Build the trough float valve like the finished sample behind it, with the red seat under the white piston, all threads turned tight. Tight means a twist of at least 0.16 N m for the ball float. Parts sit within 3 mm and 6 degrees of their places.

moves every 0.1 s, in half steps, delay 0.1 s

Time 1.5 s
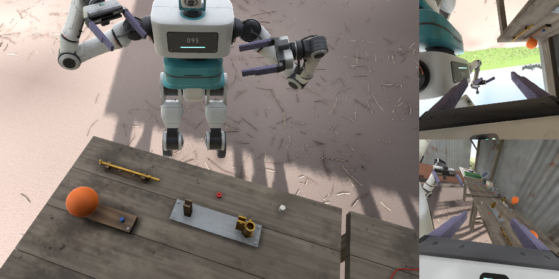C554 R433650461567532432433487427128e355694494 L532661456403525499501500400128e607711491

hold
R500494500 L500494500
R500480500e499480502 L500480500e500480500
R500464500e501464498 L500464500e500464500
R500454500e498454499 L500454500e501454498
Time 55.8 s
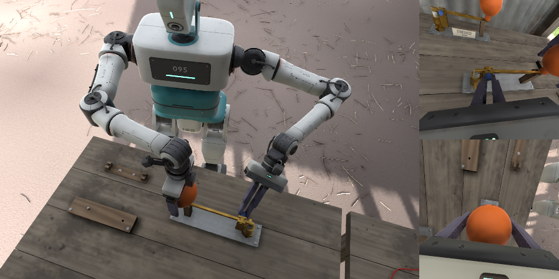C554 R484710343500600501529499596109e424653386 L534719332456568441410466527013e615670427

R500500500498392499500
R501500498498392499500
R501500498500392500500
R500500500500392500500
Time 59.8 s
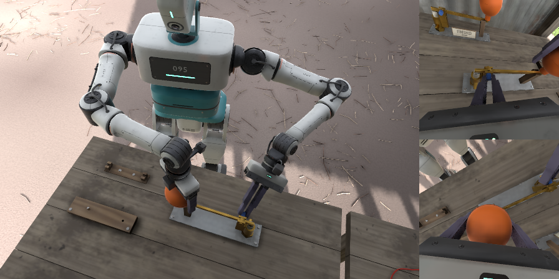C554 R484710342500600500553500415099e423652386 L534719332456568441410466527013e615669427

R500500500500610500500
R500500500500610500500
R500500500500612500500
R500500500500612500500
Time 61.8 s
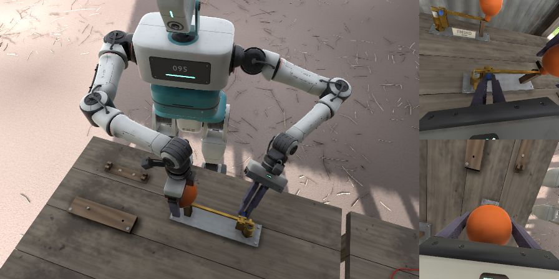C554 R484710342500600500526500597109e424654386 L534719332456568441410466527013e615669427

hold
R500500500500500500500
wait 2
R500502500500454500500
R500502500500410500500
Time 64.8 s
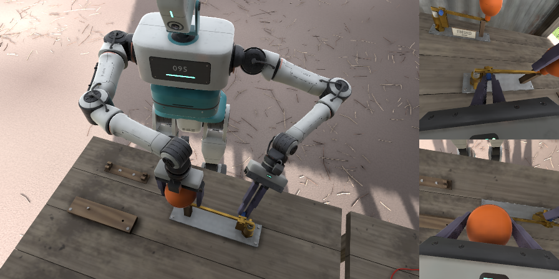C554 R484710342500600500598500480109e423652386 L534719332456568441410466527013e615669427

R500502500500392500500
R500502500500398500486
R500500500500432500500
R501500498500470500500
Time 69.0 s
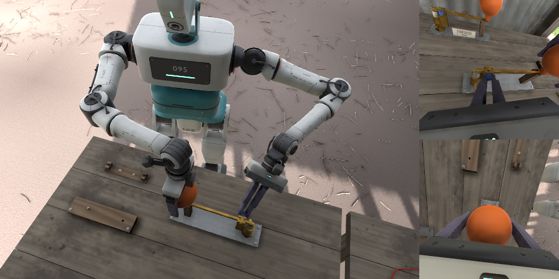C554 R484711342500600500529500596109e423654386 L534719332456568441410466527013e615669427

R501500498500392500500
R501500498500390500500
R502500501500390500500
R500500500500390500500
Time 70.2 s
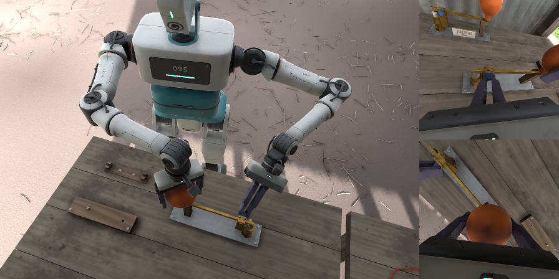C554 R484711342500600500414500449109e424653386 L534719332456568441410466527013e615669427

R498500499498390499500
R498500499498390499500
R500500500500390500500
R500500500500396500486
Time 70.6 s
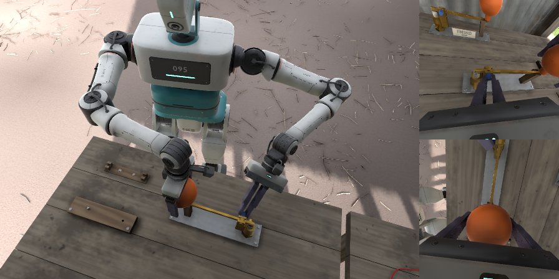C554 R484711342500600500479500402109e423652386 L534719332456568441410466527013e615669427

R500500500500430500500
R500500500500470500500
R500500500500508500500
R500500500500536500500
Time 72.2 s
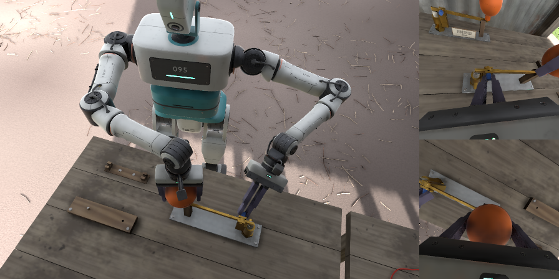C554 R484711343500600500400500507099e424653386 L534719332456568441410466527013e615670427

R500502500500600500500
R500502500500598500500
R498502499500580500500
R499500498500556500500
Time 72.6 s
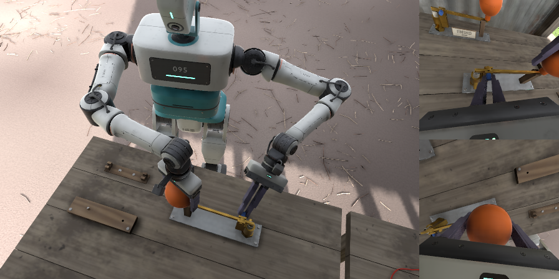C554 R484711343500600500431500572100e424653386 L534719332456568441410466527013e615670427

R499500498500532500500
hold
hold
hold
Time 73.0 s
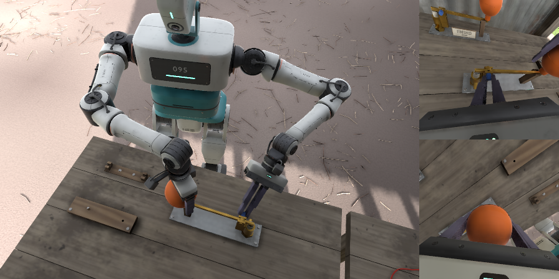C554 R484711342500600500450500586099e424653386 L534719332456568441410466527013e615670427

R500500500500506500523 L501500498500500500519
hold
hold
hold
hold
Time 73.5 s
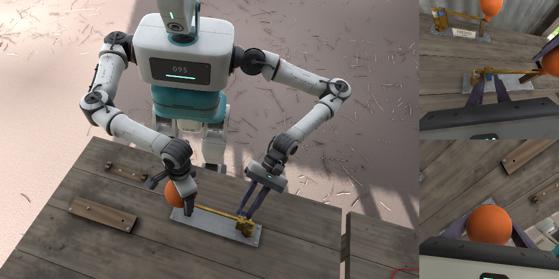C554 R484711342500600500450500587100e424653386 L534719332456568441410466528032e615670426

hold
R500488500 L504498509
R500464500 L511494528
R502436501 L521486543500500500538
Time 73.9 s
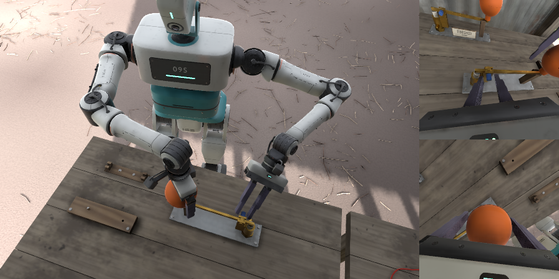C554 R484710342500600500452500588122e424652386 L534718333456568441410466527032e615669427

R501414502 L532478549
R496404507 L539470553
R488406521e488432513 L545466559
R474420540e457422519 L543466554
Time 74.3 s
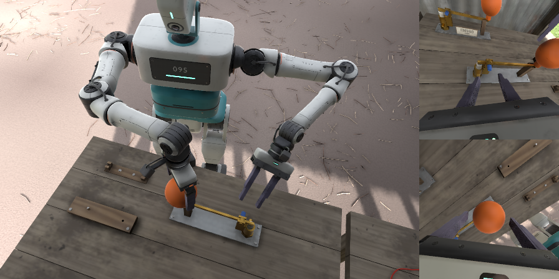C554 R484693343500600500452500588122e426643387 L541714343456568441410466527064e619655439

R459438563e431432522 L533474539
R453456576e419444527 L519484522
R453464576e423458528 L508494509
R460472567e439474524
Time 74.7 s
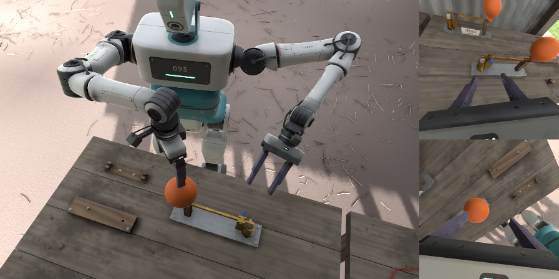C554 R476678355500600499452501588122e413628392 L548708352456568441410466527070e618639451

R471480550
R483488530
R492494512
hold
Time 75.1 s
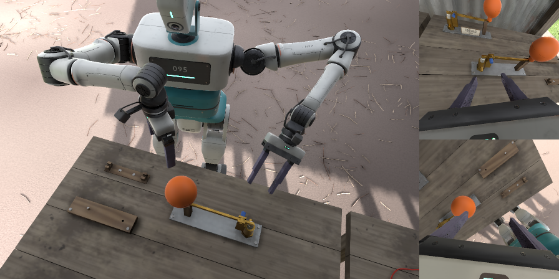C554 R469673366500600499452501588122e403624396 L548708352456568441410466527070e618639451

hold
hold
hold
hold
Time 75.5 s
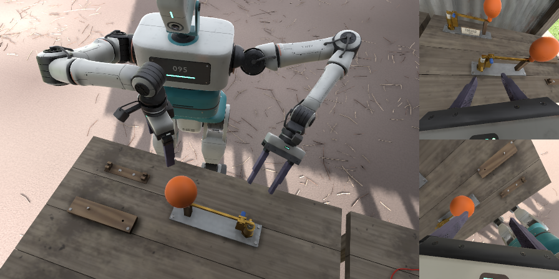C554 R469673367500600500452500588122e402624396 L548708352456568441410466527070e618639451

hold
hold
hold
hold
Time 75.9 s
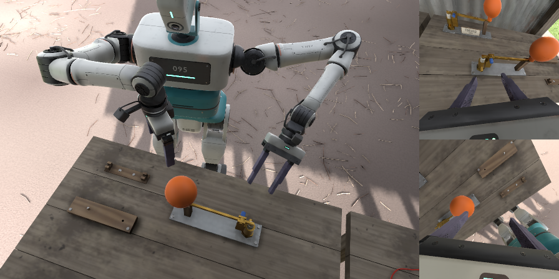C554 R469673367500600500452500588122e403624396 L548708352456568441410466527070e618639451

hold
hold
hold
hold
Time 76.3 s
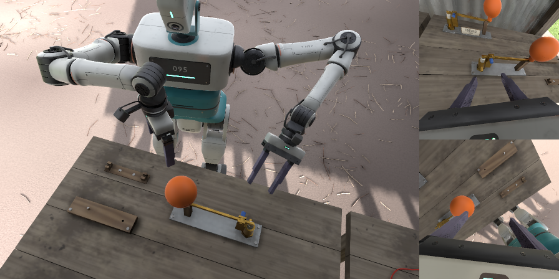C554 R469673367500600500452500588122e403624396 L548708352456568441410466527070e618639451

done
